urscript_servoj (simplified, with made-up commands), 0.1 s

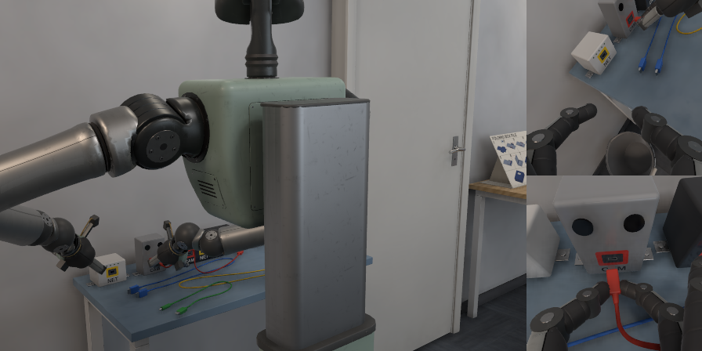R joints 27 16 -66 83 31 -54 129, 654 -38 826, 81 0 -59, 1 -100 0, 5, tips 0 -12 143, 23 85 143, 0 11 147, -23 85 143. L joints 24 76 -59 123 -9 -16 124, 515 226 932, 65 -49 -58, -76 -50 -42, 36, tips 0 28 145, 23 -102 129, 0 -26 147, -23 -98 133. Torso joints 799. Base. Camera -818 643 1423, 79 -58 -20, -59 -80 -1
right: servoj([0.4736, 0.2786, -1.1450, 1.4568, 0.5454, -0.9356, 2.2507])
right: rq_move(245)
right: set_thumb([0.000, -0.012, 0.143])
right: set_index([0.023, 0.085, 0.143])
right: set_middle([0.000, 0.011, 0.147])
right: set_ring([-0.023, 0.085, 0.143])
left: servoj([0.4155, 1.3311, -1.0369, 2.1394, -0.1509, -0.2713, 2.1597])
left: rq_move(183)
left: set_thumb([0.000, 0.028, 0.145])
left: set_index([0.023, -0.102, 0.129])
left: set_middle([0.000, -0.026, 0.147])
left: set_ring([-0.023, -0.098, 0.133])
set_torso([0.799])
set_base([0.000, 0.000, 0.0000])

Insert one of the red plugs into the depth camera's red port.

right: servoj([0.4728, 0.2761, -1.1386, 1.4502, 0.5362, -0.9306, 2.2544])
right: rq_move(255)
right: set_thumb([0.000, 0.023, 0.119])
right: set_index([0.023, 0.089, 0.140])
right: set_middle([0.000, -0.040, 0.099])
right: set_ring([-0.023, 0.089, 0.140])
left: servoj([0.3437, 1.3670, -1.0397, 2.1749, -0.0052, -0.3527, 2.2576])
left: rq_move(181)
left: set_middle([0.000, -0.026, 0.146])
left: set_ring([-0.023, -0.102, 0.129])
set_base([0.000, 0.000, 0.0003])
